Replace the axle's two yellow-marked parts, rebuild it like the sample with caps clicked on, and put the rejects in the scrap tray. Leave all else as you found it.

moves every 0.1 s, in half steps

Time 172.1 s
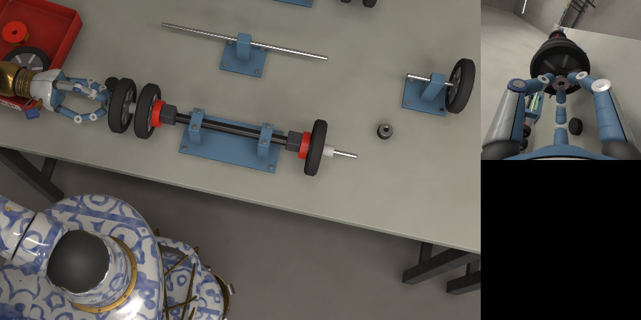C573 R423804378597505478495600501025t500480647i518510647m482511647e353753327

R518498496t500511495i485491491m515491491
R518498496t500510496i488493494m511493495
R518498494t500502500i498500500m503498500
R520498492500500500500t500500501i499502501m502499500
R520498494t500497501i501503502m501500500
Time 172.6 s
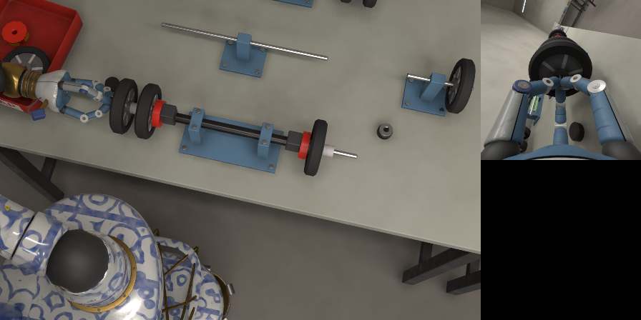C573 R426804378597505478495600501008t500489644i508504642m487507644e353752327

hold
Ri502502502m506498498
Ri500501502m504498499
Rt500501500i498499500
Rt500502500i497498499m506496498
Rt500503499i496497497m507496497
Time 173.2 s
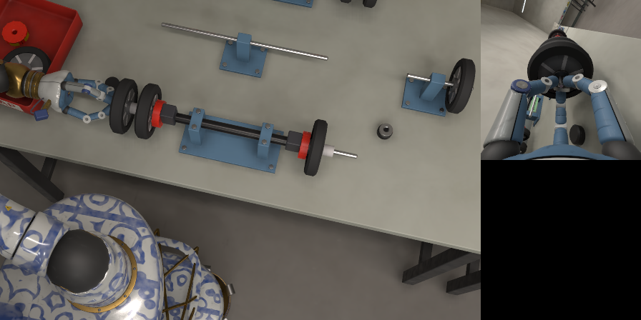C573 R427804377597505478495600501013t500488644i511506645m485509645e353752327

Rt500503499i495497497m508495497
Rt500502499m507496498
Rt500501500i499499500m502499500
Rt500499500i501500500m499500500
Rt500498500i502501500m499501500
Rt500497500i502501500m498501500
Rt500497500i503502500m498501500
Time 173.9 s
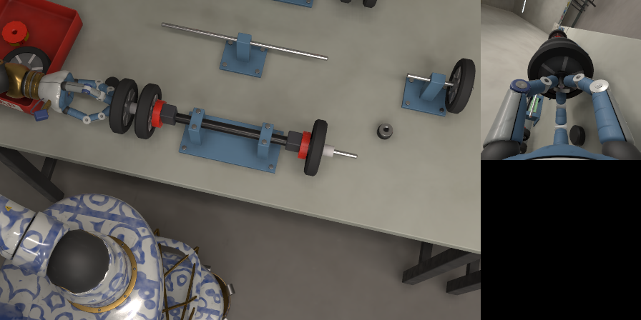C573 R427804377597505478495600501017t500486644i512507644m483510645e353752327

R504498498t500492501i507504501m494503501
Rt500490501i508505501m491505501
Rt500491502i508504502m490505502
Rt500494501
Rt500497501i503502501m499500501
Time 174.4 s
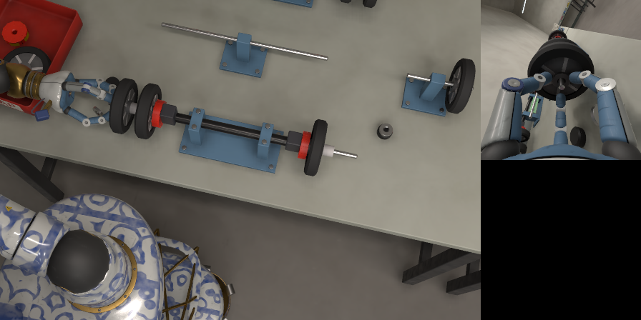C573 R428803377597505478495600501037t500475646i521512646m474515646e353752327

Rm503499500
Ri501501500m504498500
hold
hold
hold
